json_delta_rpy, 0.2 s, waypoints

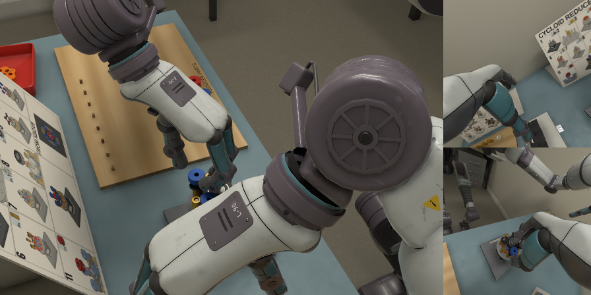R 651 13 945, 0 -1 -100, -56 83 0, 30, tips 21 32 153, 34 83 154, 9 83 154. L 734 276 1047, 0 0 -100, -100 0 0, 119, tips 22 14 152, 30 -130 154, 6 -130 154. Camera 824 529 1538, -27 -65 -72, -93 37 1

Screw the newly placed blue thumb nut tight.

{"right": {"position": {"x": -0.4, "y": -0.8, "z": -7.3}, "rotation": {"roll": 0.5, "pitch": -0.2, "yaw": -0.5}, "thumb": {"thumb_x": 0.2, "thumb_y": -0.1, "thumb_z": 0.0}, "middle": {"middle_x": -0.5, "middle_y": -0.3, "middle_z": 0.0}}, "left": {"position": {"x": 0.2, "y": 0.0, "z": 0.0}}}
